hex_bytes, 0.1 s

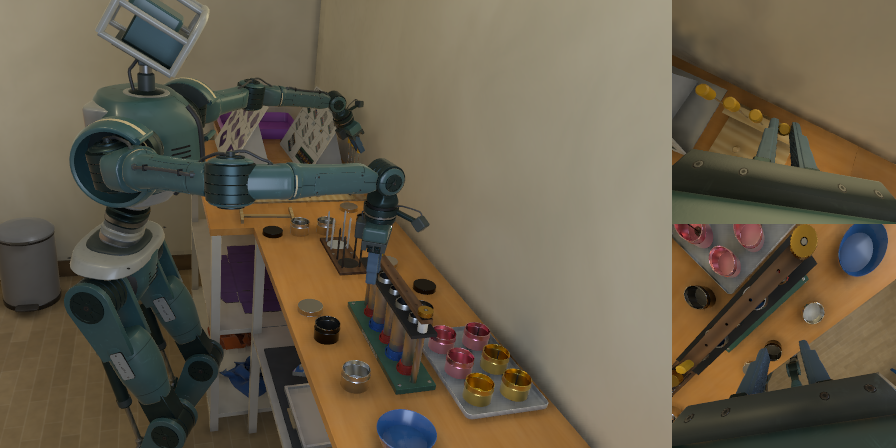R 133 604 1102, 1 100 0, -21 0 -98, 42. L 143 648 2084, 49 82 29, 51 1 -86, 17. Base. Camera 830, 4 41 91, 100 -9 0

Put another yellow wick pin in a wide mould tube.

8008008008008008009E5800800800800800800FFF800800800
